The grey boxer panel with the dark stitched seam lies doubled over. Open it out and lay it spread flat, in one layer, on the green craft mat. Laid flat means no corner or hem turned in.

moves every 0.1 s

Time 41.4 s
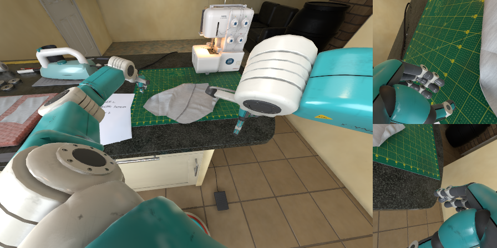C550 R534554295500600500563500578063t510492581i514569582m503570583r492570580l481569568e563514245 L455583367495600504486503401018t510483582i514455583m503455583r491455580l482454572e442547295

L543494488498502502500
L551495486498502502500
L554499485499502502500
L552503486499501502500
L547507487498501502500
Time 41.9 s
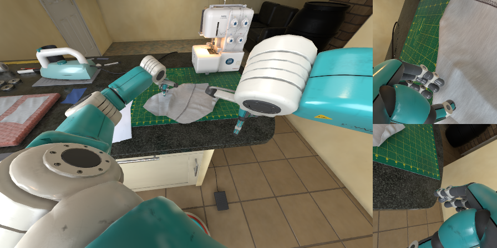C550 R534554295500600500563500578063t510492581i514569582m503570583r492570580l481569568e563514245 L479583362492600502483500401018t510483582i514455583m503455583r491455580l482454572e449552298

L542510488498502502500
L532513490
L522515492
L512514494
L505510495500500500500
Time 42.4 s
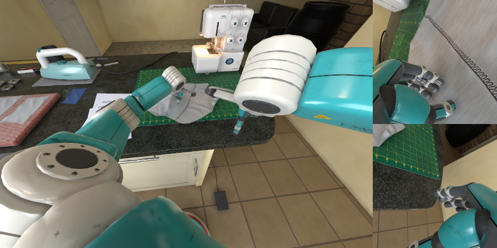C550 R533554294500600500563500578063t510492581i514569582m503570583r492570580l481569568e562514245 L494590358490599500482498402018t510483582i514455583m503455583r491455580l482454572e458557299

L504505494
L507501491
L512500487
L516500484
L518500482i501501500
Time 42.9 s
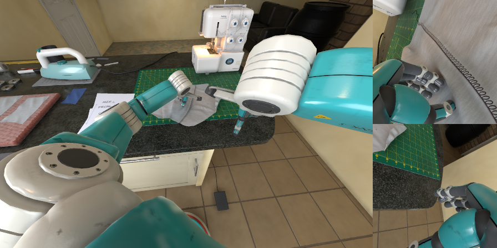C550 R534554295500600500563500578063t510492581i514569582m503570583r492570580l481569568e562514245 L500591353490599500482498402018t510483582i513455583m503455583r491455580l482454572e459559299

L518500482500501500500
L518500482
L518500481
L518500481
L518500482499501500500
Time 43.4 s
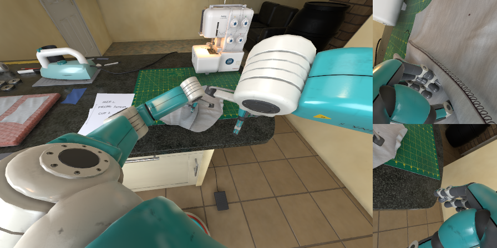C550 R533554295500600500563500578063t510492581i514569582m503570583r492570580l481569568e562514245 L509591344490599500481498402017t510483582i514456583m503455583r491455580l482454572e463562298

L518500482i500500499
L517500483500501500500
L510500488
hold
L500500498i500499501
hold
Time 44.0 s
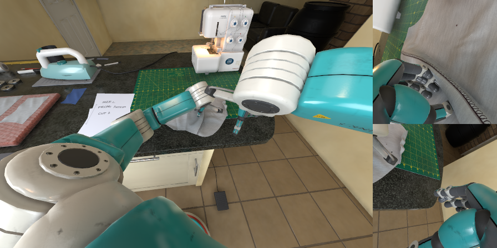C550 R533554295500600500563500578063t510492581i514569582m503570583r492570580l481569568e562514245 L515591339490599500480498402017t510483582i514456582m503455583r491455580l482454572e466564297

hold
L495489501t500502500i501496501m500498500r500498500l500498500
L490479504
L485476509t500502500i500498500e492486508
L480479513
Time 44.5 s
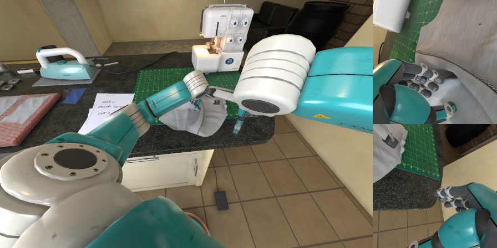C550 R533554295500600500563500578063t510492581i514569582m503570583r492570580l481569568e562514245 L510583342490599500480498402022t510485582i514453583m503453583r491453580l482452572e464561299

L474485518500499500500
L469491522500499499500
L464496526501499498500
L461498529501498498500
L460501530501498499500
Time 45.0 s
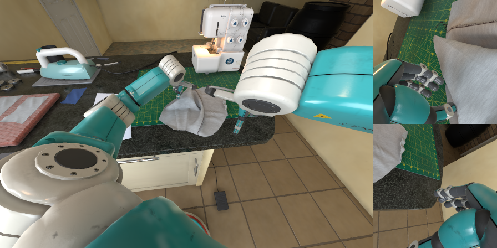C550 R533554295500600500563500578063t510492581i514569582m503570583r492570580l481569568e562514245 L492580356492600500482499402022t510485582i514453583m503453583r491453580l482452572e455555300

L462504528501498499500
L468505523
L475505518501499499500
L485503509
hold
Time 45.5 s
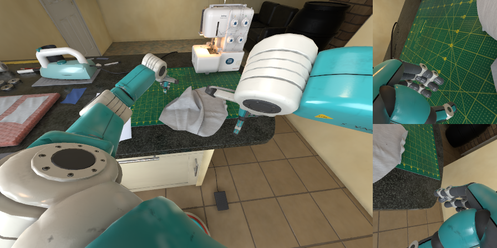C550 R534554294500600500563500578063t510492581i514569582m503570583r492570580l481569568e562514245 L480583367494600501484500401022t510485582i514453583m503453583r491453580l482452572e454553300

L499499498
hold
hold
L509502492499506500500t500495500i500506500m500505500r500505500l500505500
L517505487499512500500
L521507484499515501500t500495500m500505500r500505500
